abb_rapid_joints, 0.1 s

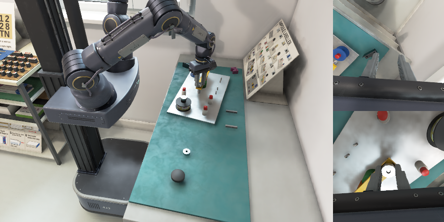R joints -28 67 14 75 -35 56 -68, 470 115 79, 0 1 -100, -80 -60 0, 25. L joints -13 1 -47 121 -21 49 8, 290 400 190, 0 0 -100, -48 87 0, 38. Torso joints 529. Base. Camera 461 -833 714, -12 74 -66, 99 16 0
T_ROB_R: MoveAbsJ [-27.9,66.7,13.5,75.3,-35.0,56.2,-67.8], vmax, fine, tool0;
T_ROB_R: g_MoveTo 25.2;
T_ROB_L: MoveAbsJ [-13.4,1.5,-46.8,120.5,-21.0,49.0,8.3], vmax, fine, tool0;
T_ROB_L: g_MoveTo 37.8;
Set_torso [529.2];
Set_base [0.0,0.0,0.0];

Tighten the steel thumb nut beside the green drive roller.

T_ROB_R: MoveAbsJ [-31.7,66.2,7.2,75.2,-28.3,54.1,-41.6], vmax, fine, tool0;
T_ROB_R: g_MoveTo 0.2;
T_ROB_L: MoveAbsJ [-13.4,1.5,-46.8,120.5,-20.9,49.1,8.2], vmax, fine, tool0;
Set_base [0.1,0.0,0.0];
